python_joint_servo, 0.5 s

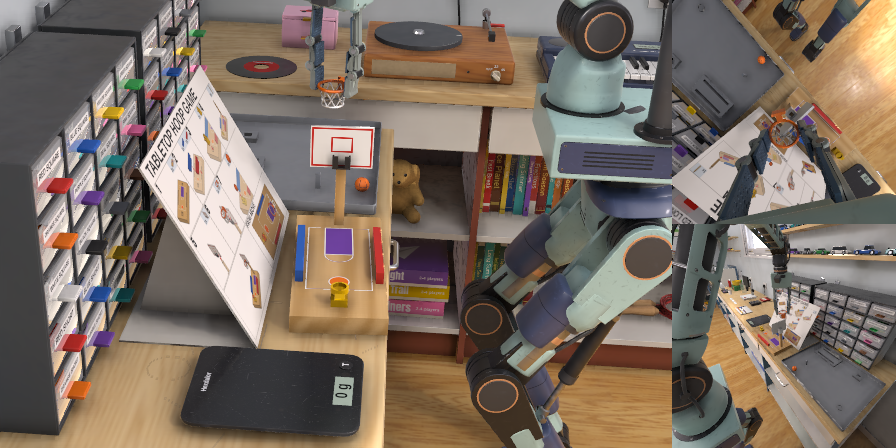R joints -11 24 28 86 -14 74 -22, 468 254 279, 1 -4 -100, -89 46 -2, 48. Torso joints 322. Base. Camera 394 1775 795, 4 -89 -45, -100 -6 4
arm.servo_j([-0.189, 0.423, 0.488, 1.506, -0.239, 1.285, -0.386])
arm.gripper.move(0.048)
torso.move(0.322)
base.move(0.000, 0.000, 0.000)

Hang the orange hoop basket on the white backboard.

arm.servo_j([-0.284, 0.567, 0.579, 1.494, -0.349, 1.202, -0.683])
arm.gripper.move(0.039)
